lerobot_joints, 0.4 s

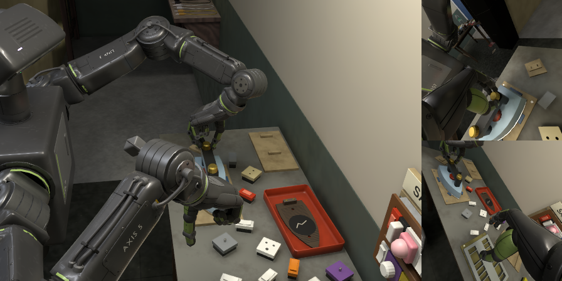R joints 129 78 -95 120 108 -78 11, 379 -276 212, 0 0 -100, 82 57 0, 68, tips 15 5 125, 24 88 126, 6 88 126, -10 40 66, -21 39 59. L joints 116 13 -115 72 135 -115 -156, 439 117 128, 0 -1 -100, 87 -49 0, 17, tips 15 -30 125, 24 -62 126, 6 -63 126, -10 -43 56, -22 -42 51. Torso joints 270. Base. Camera 271 -856 782, 15 82 -55, 99 -16 3
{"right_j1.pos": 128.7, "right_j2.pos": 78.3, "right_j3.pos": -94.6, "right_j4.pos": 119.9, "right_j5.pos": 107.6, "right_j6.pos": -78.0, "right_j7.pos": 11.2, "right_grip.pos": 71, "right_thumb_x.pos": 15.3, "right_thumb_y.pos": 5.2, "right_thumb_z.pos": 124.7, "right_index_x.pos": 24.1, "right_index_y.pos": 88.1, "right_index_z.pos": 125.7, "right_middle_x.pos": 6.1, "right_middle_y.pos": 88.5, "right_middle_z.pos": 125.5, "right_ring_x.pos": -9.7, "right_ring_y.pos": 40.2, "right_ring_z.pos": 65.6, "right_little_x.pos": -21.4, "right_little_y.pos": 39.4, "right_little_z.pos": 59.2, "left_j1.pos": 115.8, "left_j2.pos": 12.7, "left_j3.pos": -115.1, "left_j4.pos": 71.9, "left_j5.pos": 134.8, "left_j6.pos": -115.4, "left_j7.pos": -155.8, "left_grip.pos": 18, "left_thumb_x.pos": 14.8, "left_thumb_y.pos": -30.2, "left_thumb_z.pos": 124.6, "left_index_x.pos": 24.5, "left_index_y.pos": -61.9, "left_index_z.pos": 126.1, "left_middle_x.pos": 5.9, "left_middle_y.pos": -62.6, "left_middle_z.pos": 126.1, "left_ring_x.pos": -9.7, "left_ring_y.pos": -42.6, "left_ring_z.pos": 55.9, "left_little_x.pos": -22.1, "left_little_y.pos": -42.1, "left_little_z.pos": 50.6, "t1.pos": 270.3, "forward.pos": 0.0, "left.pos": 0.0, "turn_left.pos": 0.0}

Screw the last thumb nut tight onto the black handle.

{"right_j1.pos": 128.8, "right_j2.pos": 78.2, "right_j3.pos": -94.5, "right_j4.pos": 119.9, "right_j5.pos": 107.6, "right_j6.pos": -78.1, "right_j7.pos": 11.3, "right_grip.pos": 71, "right_thumb_x.pos": 15.2, "right_thumb_y.pos": 4.7, "right_thumb_z.pos": 124.7, "right_index_x.pos": 24.2, "right_index_y.pos": 88.3, "right_index_z.pos": 125.7, "right_middle_x.pos": 6.1, "right_middle_y.pos": 89.4, "right_middle_z.pos": 125.5, "right_ring_x.pos": -9.7, "right_ring_y.pos": 40.2, "right_ring_z.pos": 65.6, "right_little_x.pos": -21.0, "right_little_y.pos": 39.5, "right_little_z.pos": 59.3, "left_j1.pos": 117.5, "left_j2.pos": 16.8, "left_j3.pos": -119.0, "left_j4.pos": 69.3, "left_j5.pos": 148.5, "left_j6.pos": -108.2, "left_j7.pos": -133.0, "left_grip.pos": 39, "left_thumb_x.pos": 14.7, "left_thumb_y.pos": -20.2, "left_thumb_z.pos": 123.6, "left_index_x.pos": 23.6, "left_index_y.pos": -74.1, "left_index_z.pos": 125.1, "left_middle_x.pos": 5.9, "left_middle_y.pos": -73.0, "left_middle_z.pos": 124.8, "left_ring_x.pos": -9.7, "left_ring_y.pos": -41.5, "left_ring_z.pos": 59.8, "left_little_x.pos": -22.1, "left_little_y.pos": -41.1, "left_little_z.pos": 53.6, "t1.pos": 269.9, "forward.pos": 0.0, "left.pos": 0.1, "turn_left.pos": 0.0}
